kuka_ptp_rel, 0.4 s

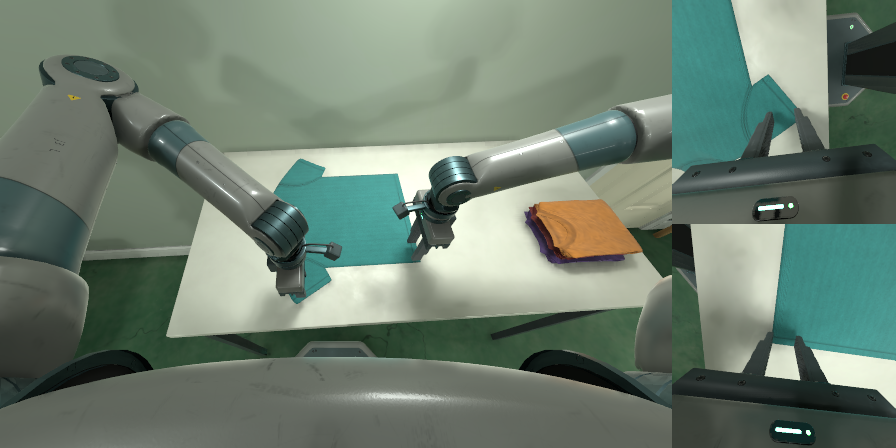R joints 95 43 -123 132 -108 66 -2, 427 -210 42, -1 0 -100, 100 6 -1, 40. L joints 89 21 -120 141 65 -72 38, 329 86 42, 0 -1 -100, -100 -6 0, 39. Torso joints 724. Base. Head 0 57. Camera 125 -1 635, 54 0 -84, 0 -100 0

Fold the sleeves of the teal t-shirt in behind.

R: PTP_REL {A1 -1.29, A2 -0.40, A3 -1.18, A4 -0.78, A5 -2.50, A6 -1.10, A7 0.72}
L: PTP_REL {A1 -1.55, A2 -0.40, A3 -1.08, A4 -1.28, A5 -1.54, A6 -0.11, A7 -0.19}
